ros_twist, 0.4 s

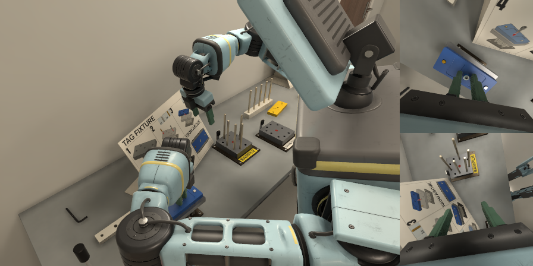R 423 -195 274, -13 -25 -96, -89 46 0, 68. L 424 44 109, 0 1 -100, -10 -100 -1, 21. Base. Camera 174 525 787, 27 -74 -61, -95 -33 -3

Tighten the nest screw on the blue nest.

right_twist: {linear: {x: 0.000, y: 0.000, z: 0.000}, angular: {x: 0.00, y: 0.00, z: 0.00}}
right_gripper: {position: 0.068}
left_twist: {linear: {x: -0.001, y: -0.001, z: -0.001}, angular: {x: -0.01, y: -0.01, z: 2.02}}
left_gripper: {position: 0.021}
cmd_vel: {linear: {x: 0.000, y: 0.000}, angular: {z: 0.000}}
